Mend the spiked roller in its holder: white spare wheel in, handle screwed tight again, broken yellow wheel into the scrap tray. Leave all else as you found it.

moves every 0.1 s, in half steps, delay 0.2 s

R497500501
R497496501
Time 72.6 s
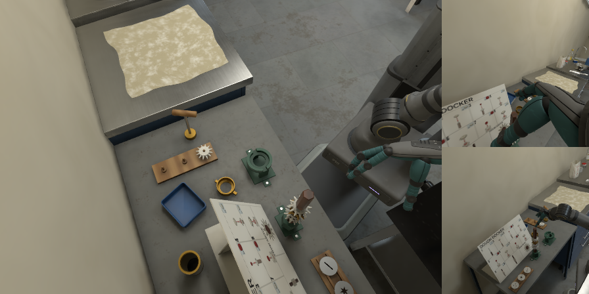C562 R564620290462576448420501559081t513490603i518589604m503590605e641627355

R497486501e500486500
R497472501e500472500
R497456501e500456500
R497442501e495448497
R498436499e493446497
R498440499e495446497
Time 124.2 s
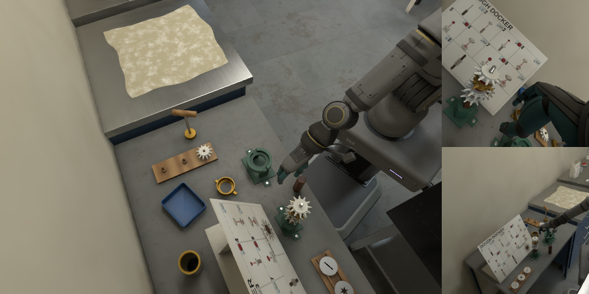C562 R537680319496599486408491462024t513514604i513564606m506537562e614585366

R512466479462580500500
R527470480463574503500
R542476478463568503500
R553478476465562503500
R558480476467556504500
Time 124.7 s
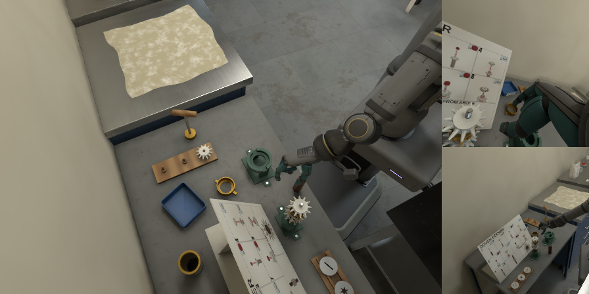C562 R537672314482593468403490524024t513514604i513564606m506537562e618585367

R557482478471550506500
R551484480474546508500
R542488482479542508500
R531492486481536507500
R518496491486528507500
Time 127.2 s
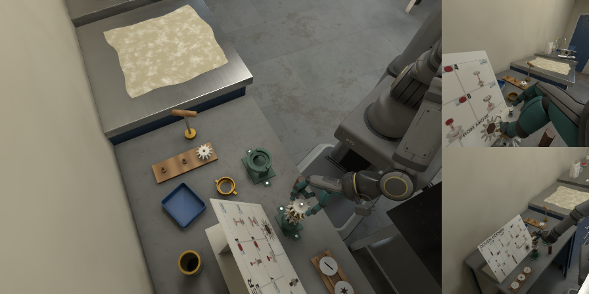C562 R543675299452577458434500575023t513514604i513564606m506537562e609588353

Rt499505500i500493500
Ri500492499
Rt499507499i500491499
Rt499502499i500490499
hold
Ri501490499
R498506499t499502500i501489499
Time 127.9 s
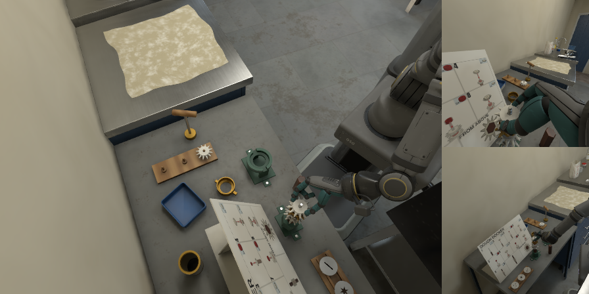C562 R543676299451576458434500575020t514516605i512561606m506537562e608589353

R498494499t499502500i501489499
R499474497i501488499
R498452499i501487498
R495436506t501507499i501491497
R483442527t502512498i502488496m500500498
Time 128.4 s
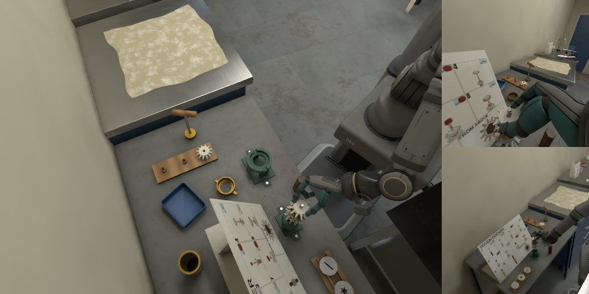C562 R543675299452577458434500575021t512512605i513555607m506537562e609588353

R461464559t502514498i502488496m500500497
R440484593500502500500t501513498
R426496620t500511499i501490497m500500497
R420504632t500508499i501492498
R418516636m500500497
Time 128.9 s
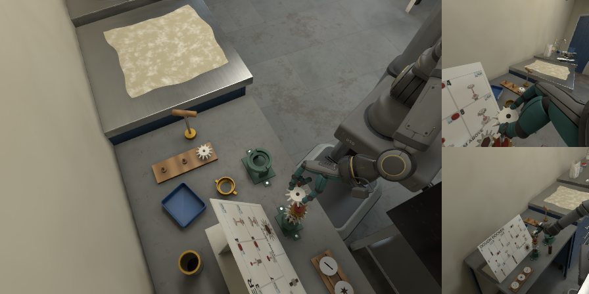C562 R538665307452577458434500575020t513512605i513553607m506537559e615586361

R420534632500502500500m500500499
R422554627
R426574618t501509499
R433594610i501491497
R438606603501502498500t501510499i501490497m500500499
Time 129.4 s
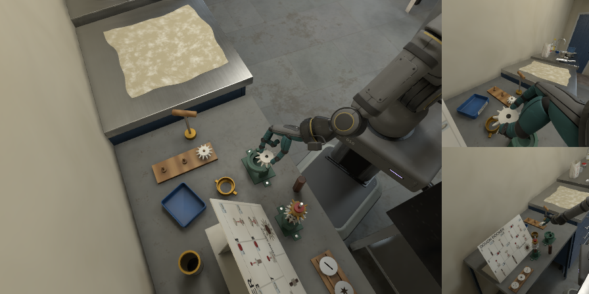C562 R521670335451577458435500576021t513512605i513554607m506537557e614585366

R441616596t501511499
R443618592500502500500m500500498
R444620591
R447612583
R451600574
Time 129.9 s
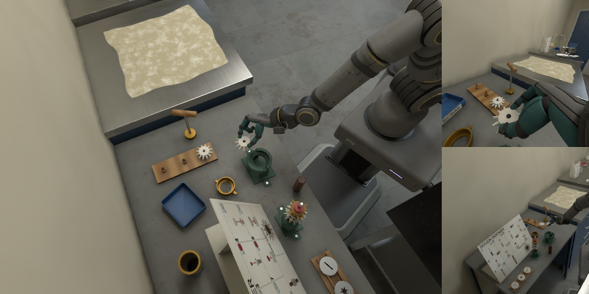C562 R507691357452578460436500577021t513512605i513553606m506537556e592592363

R463582555e426566540
R476568537
R486554520
R492544507t500510499
R497532501t500505500i501495499
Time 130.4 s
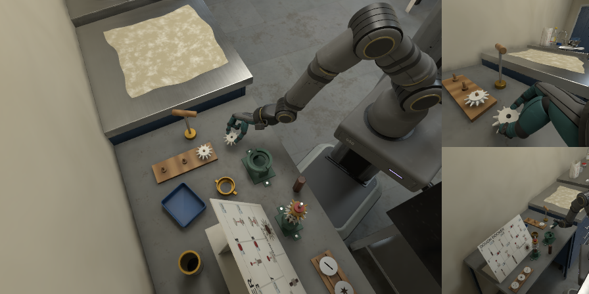C562 R499711372451577459436500577021t513512605i513553606m506537555e573606370

R498518499t501500500i500500501
R501508498500502500500t500499500i500501500
Rt500498500i500501499
Rt500498500i500502499
Rt500497500i500503500
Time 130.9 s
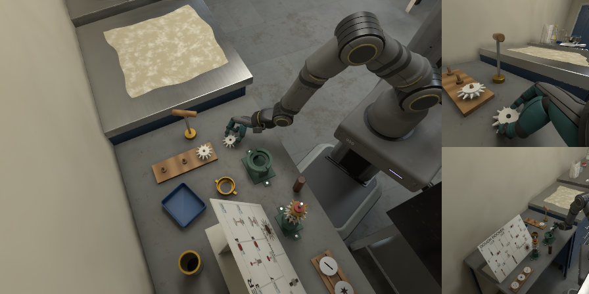C562 R498718373451577459436500577023t513511605i512555607m506537555e569611371

Rt500493499i500511499m500500502
R498500499t500496499i500512499
Rt500499500i500509499m500500505
R500496500t499504500i500498500m499500506
R501474498t500508500
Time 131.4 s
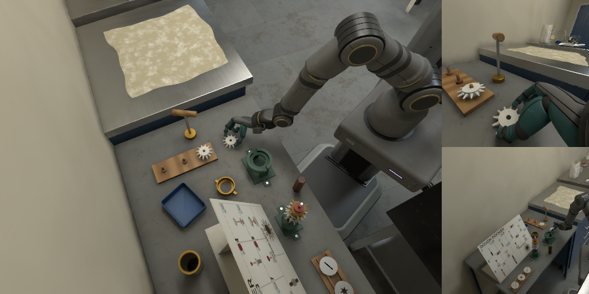C562 R498718373451577460436500577033t513505604i513564606m506537556e569611370

R505448494t500506500i500495500
R518418475t500506500m500500501
R537400454t500505500
R563404424501502498500
R583416400t500501500i500497500
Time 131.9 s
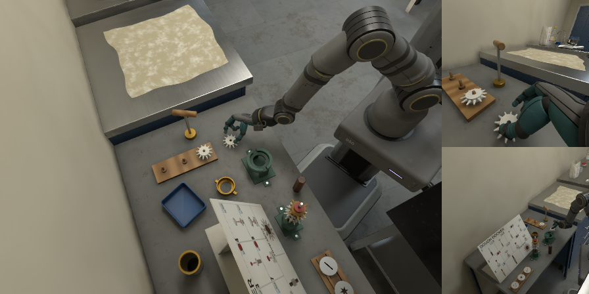C562 R499711371451577460436500577025t513512604i513562605m505537562e573606369

R594430385501502498500t500505500i501493499m500500499
R599436381501502498500t500501500i500499500m500500501
R599438379501502498500t500501500i500502500m500500501
R599438379
R599438379502502496500
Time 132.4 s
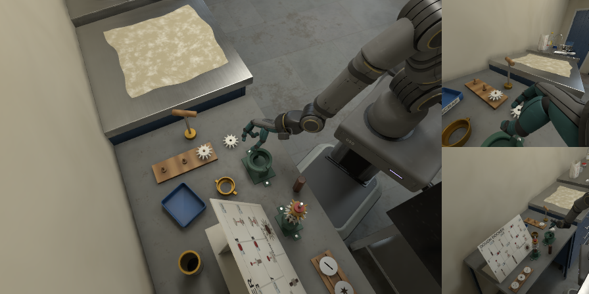C562 R515693352450577461438500578017t513517604i513558605m505536562e595591361

R599438379
R602438378502502496500
R599438381502502496500
R592444391
R578452404
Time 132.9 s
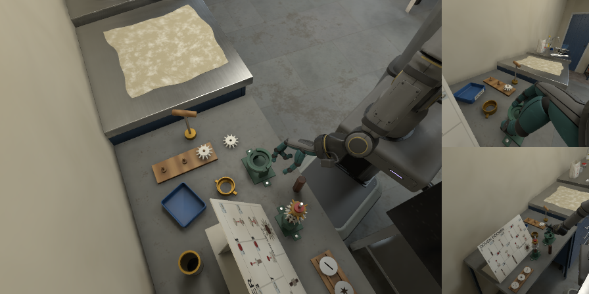C562 R535680327450578462439500579019t513517604i513561605m505536563e612586362

R559464426
R539474450501502498500
R522486473
R511492485
R503498495
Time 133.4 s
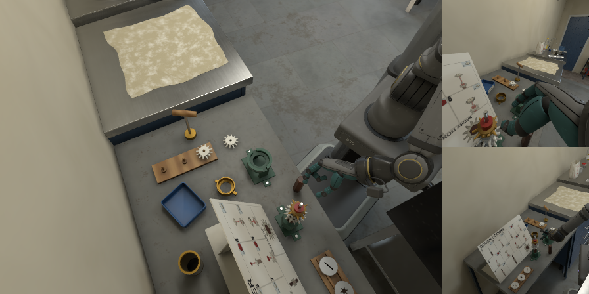C562 R551670308451579463440500580019t513517604i513561605m505536563e617586361

hold
hold
hold
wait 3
R482508487
R464518474
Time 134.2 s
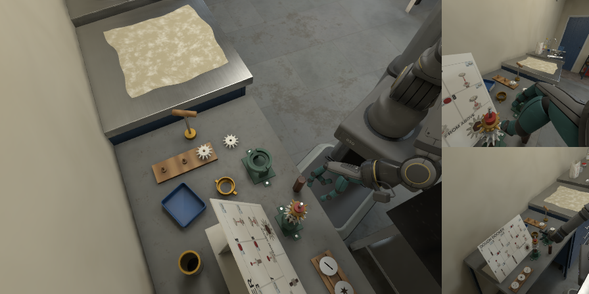C562 R552669306451579463440500580019t513517604i513561605m505536563e617586361

R451528463
R449530463
R462532473
R475532484
R488532492
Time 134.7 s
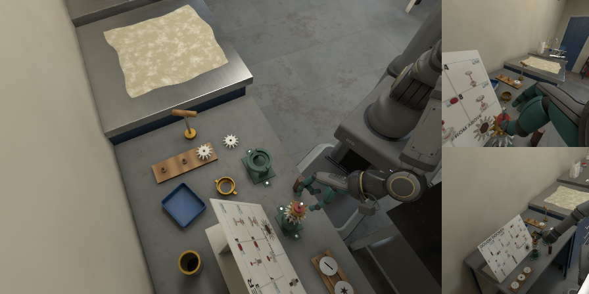C562 R545674301451579464440500580019t513517604i513561605m505536563e611588354

R495530497t500503500i500498500
R498520499t500505500i500495500
hold
Rt500504500i500495500
Rt500504500i500495500
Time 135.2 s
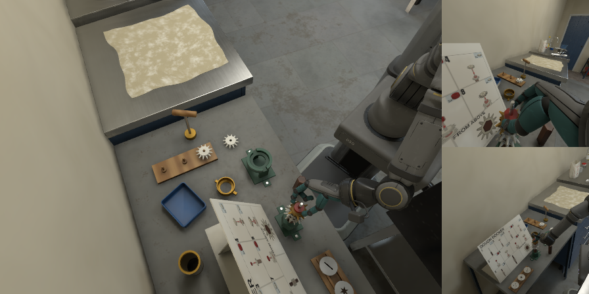C562 R543680299451579463440500580015t513520604i513558605m505536563e606591349

Ri500495500
Rt500502499i500498499
Rt500506498i501494498m500500498
Rt500510497i501490497m500500497
R500488500
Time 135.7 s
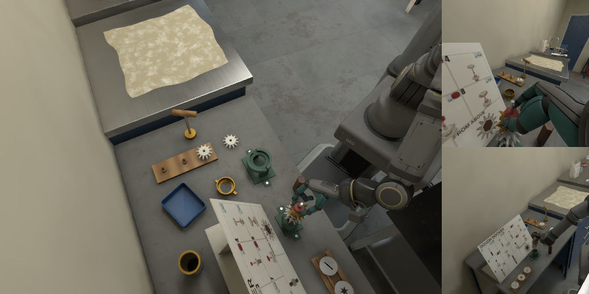C562 R543680299451579463440500580011t513522604i513555605m505536563e606591349

R500468500m500500497
R498446499
R497434501m500500497
R505428498
R522428495m500500497
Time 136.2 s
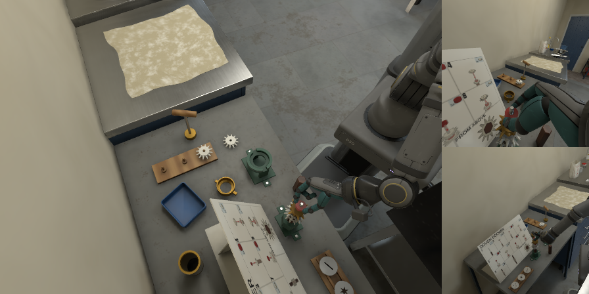C562 R543674299451579463440500580010t513523604i513554605m505537558e608589351

R547446485
R575474478500502500500m500500498
R583522475
R567580481m500501498
R546626486
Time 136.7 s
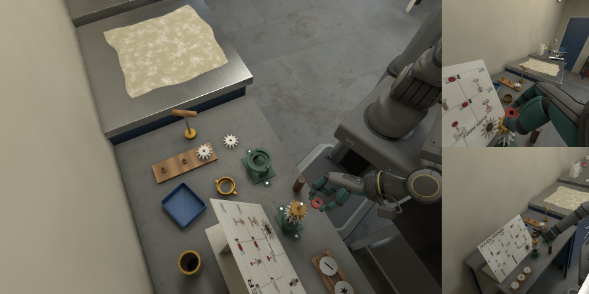C562 R552663297451579463440500580010t513523604i513554605m505537555e614587357

R535650488
R533656491
R533656491
R532646493e458578398
R527630495501502498500
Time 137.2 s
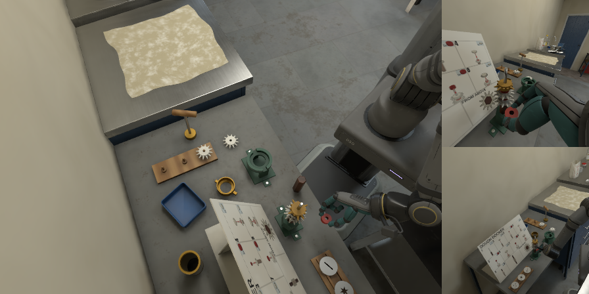C562 R562690294450579464441500581010t513523604i513554605m505538553e607593342

R520604496
R512580499
R507560499
R502548501
R500534500t500504499i501496499
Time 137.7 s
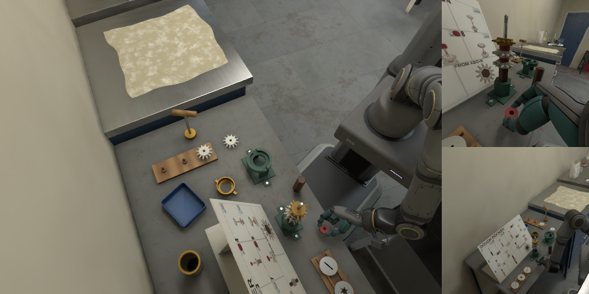C562 R566714292450579465442499581010t513523604i513554605m505538553e601608324

R499518502498500499500t499500500i500499500
Rt500499500i500501500
Rt500499500i500502500
Rt500498500i500502500
Rt500497500i500503500
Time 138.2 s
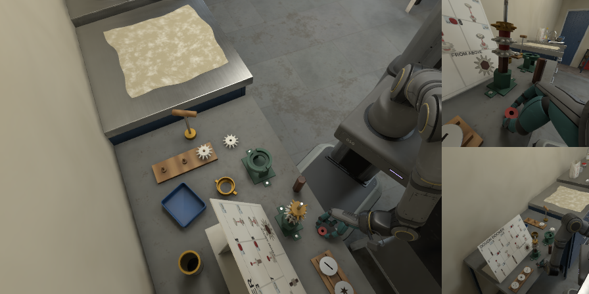C562 R567720292450579464442500581013t512521604i513556605m505538553e600613320

Rt500495500i500505500m500499503
Ri500505500m500499506
Rm500499506
R500496500i500502500m500500505
R497478501t500497500i500503500m500500504
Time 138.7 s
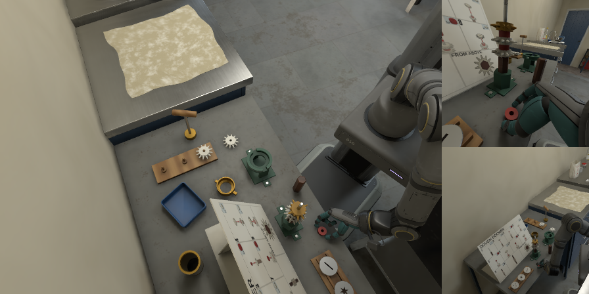C562 R567720292450579464442500581020t512517604i513562605m505536557e600613321

R496454505
R484426515
R475404526499500502500
R463386536
R457376544499498502500
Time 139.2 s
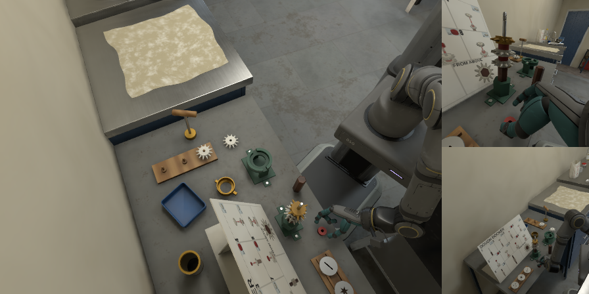C562 R565711293450579464442500581024t512514604i513565605m505536562e601608324

R454370547499498502500
R454370547
R459384540501498503500
R466404535
R475430526501500503500
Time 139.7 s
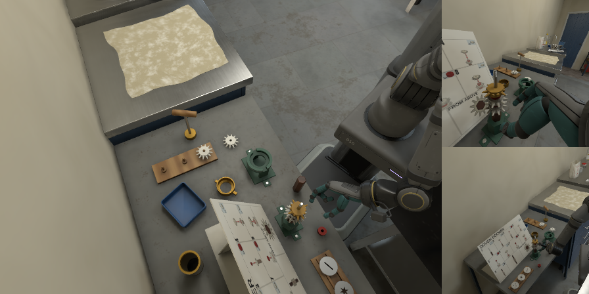C562 R557685302450578462440501580024t512514604i513565605m505536562e607591346

R481452517499500502500
R489472510
R494486504
hold
hold
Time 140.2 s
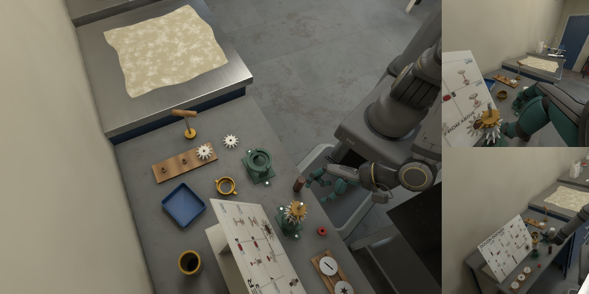C562 R553673307449577462440500580024t512514604i513565605m505536562e615586359

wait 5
R479510488
R464518474500498500500
R448528464500496500500
R449530463
R460532472500496500500
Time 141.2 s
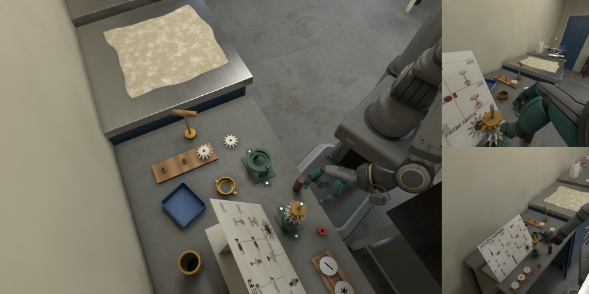C562 R550674305449577462440500580024t512514604i513565605m505536562e613587357

R475532484
R488532492
R495530497t500503500i500497500
R498520499t500505500i500495500
Ri500495500
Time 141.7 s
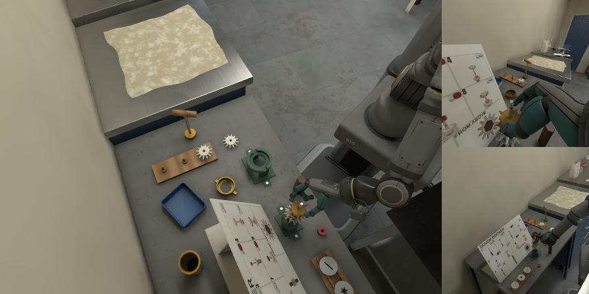C562 R543680299450578461438500578024t512514604i513565605m505536562e606590349

Rt500504500i500499500
hold
Rt499504500
Rt499505500i500499500
hold
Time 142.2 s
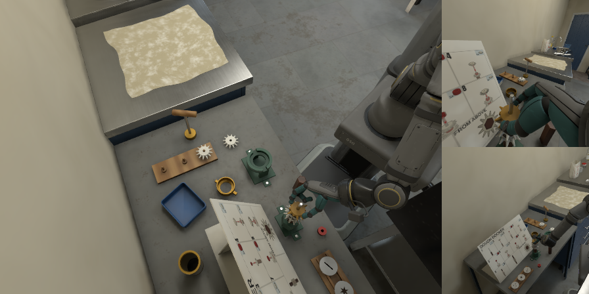C562 R543683299450577461438500578021t514516604i513563606m505536562e605591348

Rt499505500
Rt499506500
R497490501
R497470501t499507499
R497446501t499507499
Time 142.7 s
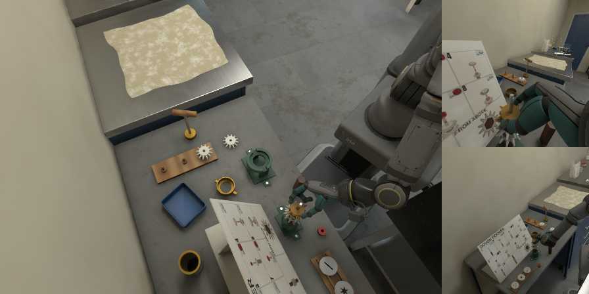C562 R543683299450577461438500578020t514518605i513564606m505536562e605591348

R497432501t500504499i500495499
R497426505500502500500t501507498i501491498m500500498
R495428511t501509498i501489498m500500497
R484442534500506500500i501491499
R468464573500514500500i501492499m500500497
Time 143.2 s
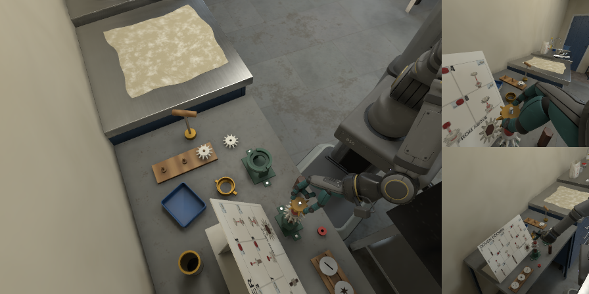C562 R543673299450577461438500578017t513521605i513563605m505536562e609588353

R452490610500520500500t500507498i501495499
R446512634500526500500t500505499i500496500m500500497
R442534641500526500500
R442554641500528500500i500495499m500500499
R444572637500528500500
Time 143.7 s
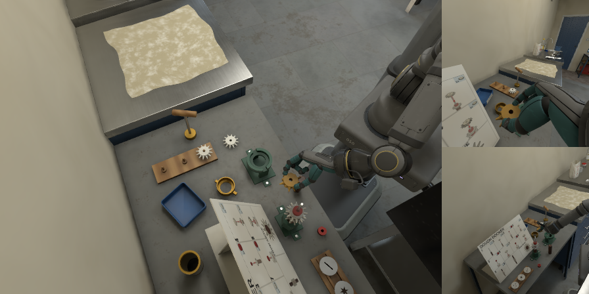C562 R536666315447577466446500584016t513521605i513563605m505537557e614586362

R447582634500528500500
R448588633500528500500t500506499i501494500
R447590630500528500500t500507499
R447590630502528501500i501493499
R447590630502528501500t501508498i501491498m500501499
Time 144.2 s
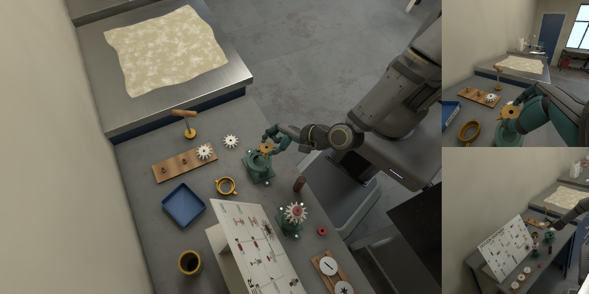C562 R524680344441577477464500593017t513521605i512563605m505536556e607587360

R447590630502528501500
R447590630500528500500i501492499m500501498
R448586624500526500500
R453580613500524500500
R462570590500520500500
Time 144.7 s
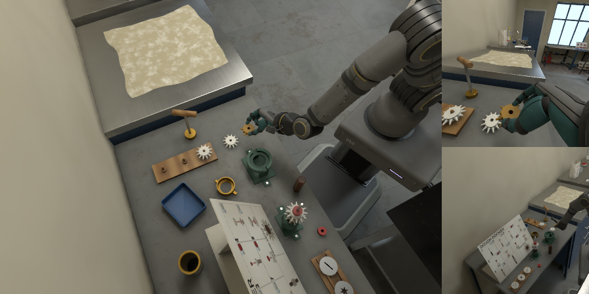C562 R513699372438577490483500599017t513521605i513562605m505538555e587596356

R475560563500514500500
R484550534
R492544516
R496534505t500504499i500496499
R499520502499502502500t501500500i500499500
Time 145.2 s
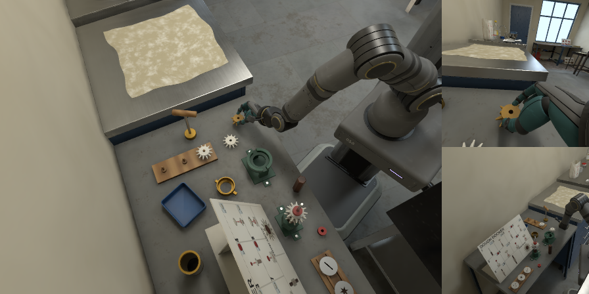C562 R506714390437578498496500600017t513521605i513563606m505538554e572609358

Rt500499500i500501500
Rt500499500i500502500
Rt500498500i500502500
Rt500497500i500503500
Rt499492500i500504500m500499503
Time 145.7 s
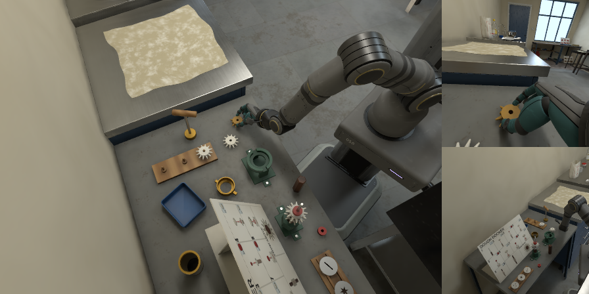C562 R505718391436577498498500600019t514519605i513564606m505538554e569612358

Ri500502500m500499505
Rm500499506
Rt500498500i500499500m500500505
hold
R501500498m500500502
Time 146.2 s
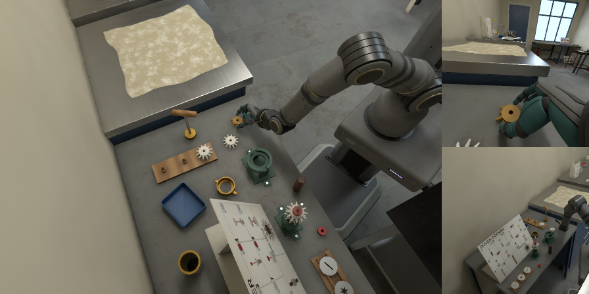C562 R505718391436577498498500600028t513512605i513568605m505536559e569612358

hold
hold
R495476496500496500500t500503500i500498500
R489456486500488500500t500507499i500493499m500500498e523468511
R471448464500470500500t500502500i500498500m500501500
R452454442499452502500m500500501
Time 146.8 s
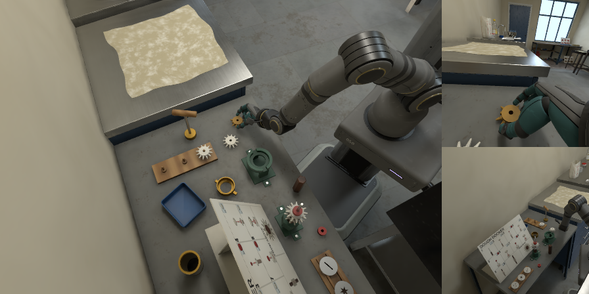C562 R505717391436577497496500600026t513513605i513566605m505536562e570612358

R437462424501436503500
R429464416500428504500
R432468419498430504500
R439472427498438504500
R455478445499452502500
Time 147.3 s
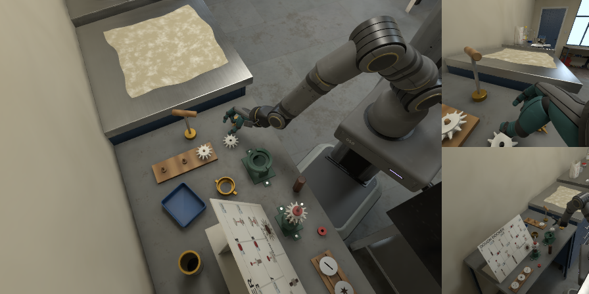C562 R494708377441576474459500591024t513514605i513565605m505536563e574606361

R468484460499466502500
R482490478499480502500
hold
hold
R498498499
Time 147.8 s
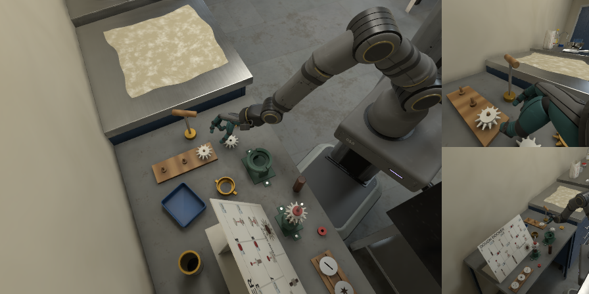C562 R487704367450576458435499576024t513514605i513565605m505536563e573606367

hold
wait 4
R481510484
R463518471500502500500
R446526459500504500500
R445528458
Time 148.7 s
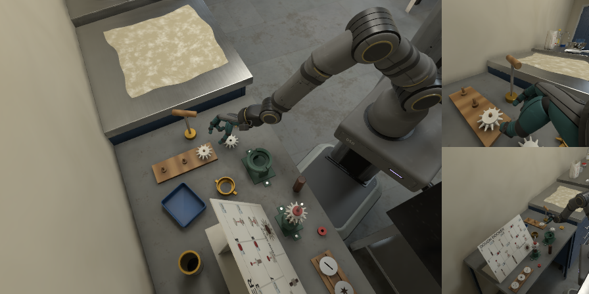C562 R485704365450575457435499576024t513514605i513565605m505536563e573606367

R456530466500504500500
R471532477
R485532489
R495532496t500503500i500497500
R498522499t500505500i500495500
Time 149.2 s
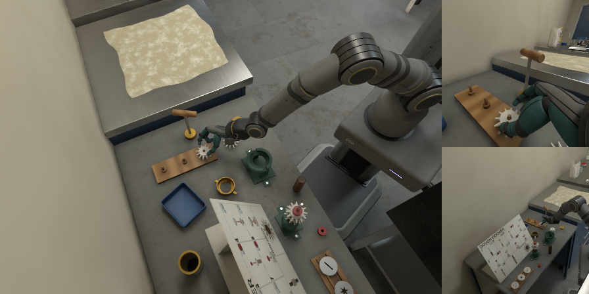C562 R476711358449575459437500577024t513514605i513565605m505536563e567615360

R500512500500502500500t500505500i500494500
Rt500505500i500494500
Rt500506500i500494500
Ri500492499
Rt499502499i500493499
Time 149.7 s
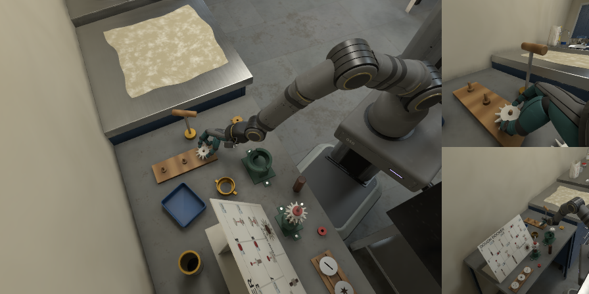C562 R476714358448575459437500578020t513516605i513561606m505536563e565618359

Rt500507498i501492498m500500499
Rt500511497i501489497m500500498
R501492498t500514497i501487497m500500497
R501472498t500512498i501489498m500500497
R504452495t500510498m500500497
R511436490i502490498m500500497
R531432473
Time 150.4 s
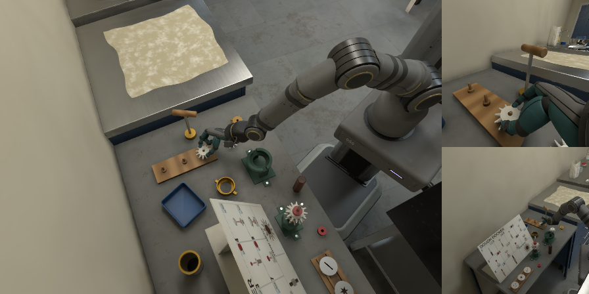C562 R476712358449575459437500578018t513517604i512559606m505536559e566617359

R554430451t501509499m500500497
R578428429i501491498
R594426418500502500500m500500498
R601424413m500501498
R604422412
